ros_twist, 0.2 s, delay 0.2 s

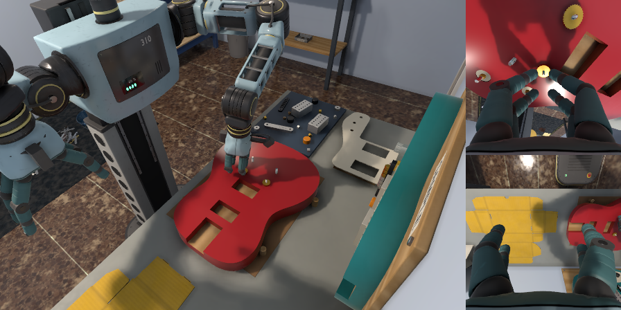R 354 -361 321, 0 0 -100, 0 100 0, 112, tips 19 -66 131, 19 66 131, -19 66 131, -19 -66 131. L 406 24 66, -8 -3 -100, 41 -91 -1, 15, tips 19 15 131, 19 -16 131, -19 -15 131, -19 15 131. Base. Camera 777 -415 684, -47 53 -71, 80 60 -7

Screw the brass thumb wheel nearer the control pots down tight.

right_twist: {linear: {x: 0.000, y: 0.000, z: 0.000}, angular: {x: 0.00, y: 0.00, z: 0.00}}
right_gripper: {position: 0.112}
right_thumb: {thumb_x: 0.000, thumb_y: 0.000, thumb_z: 0.000}
right_index: {index_x: 0.000, index_y: 0.000, index_z: 0.000}
right_middle: {middle_x: 0.000, middle_y: 0.000, middle_z: 0.000}
right_ring: {ring_x: 0.000, ring_y: 0.000, ring_z: 0.000}
left_twist: {linear: {x: 0.031, y: -0.007, z: -0.003}, angular: {x: 0.00, y: 0.02, z: 1.95}}
left_gripper: {position: 0.015}
left_thumb: {thumb_x: 0.000, thumb_y: 0.000, thumb_z: 0.000}
left_index: {index_x: 0.000, index_y: 0.000, index_z: 0.000}
left_middle: {middle_x: 0.000, middle_y: 0.000, middle_z: 0.000}
left_ring: {ring_x: 0.000, ring_y: 0.000, ring_z: 0.000}
cmd_vel: {linear: {x: 0.000, y: 0.000}, angular: {z: 0.00}}
